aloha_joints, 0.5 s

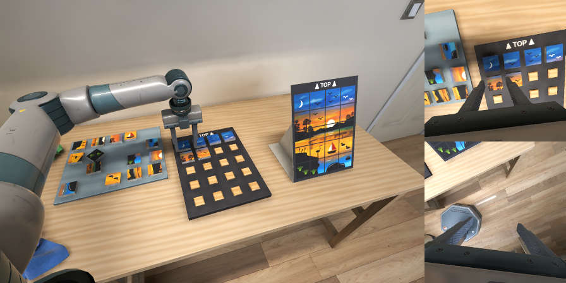R joints 3 112 5 127 -67 83 -144, 386 -462 274, 0 0 -100, 0 -100 0, 128. L joints 76 46 -79 101 80 -92 86, 612 276 72, 0 0 -100, 54 -84 0, 60. Torso joints 633. Base. Head 17 44. Camera 133 23 612, 69 21 -70, 29 -96 0
[1.323, 0.809, -1.385, 1.760, 1.399, -1.605, 1.501, 0.47, 0.057, 1.958, 0.080, 2.220, -1.177, 1.444, -2.514, 1.00, 0.633, 0.000, 0.000, 0.000, 0.297, 0.767]

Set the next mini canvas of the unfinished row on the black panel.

[1.255, 1.043, -1.363, 1.810, 1.402, -1.540, 1.281, 0.47, 0.054, 1.959, 0.081, 2.219, -1.177, 1.443, -2.514, 1.00, 0.633, 0.000, 0.000, 0.000, 0.297, 0.767]
